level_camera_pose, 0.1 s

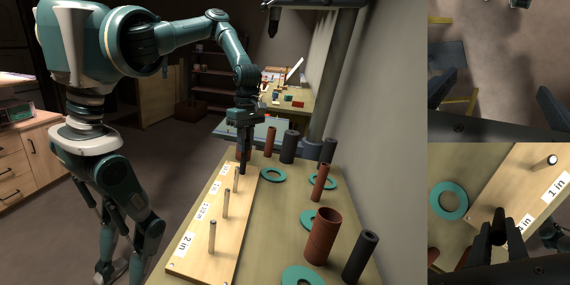R 113 297 610, 8 99 -12, -85 0 -53, 19. L -258 167 1060, 0 100 0, -81 0 59, 110. Base. Camera 408, 2 43 90, 100 -6 0
R528574403508599488415500447019 L435542515500600500419500559110 B500500500

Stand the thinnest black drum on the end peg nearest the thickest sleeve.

R528574403508599489415501447034
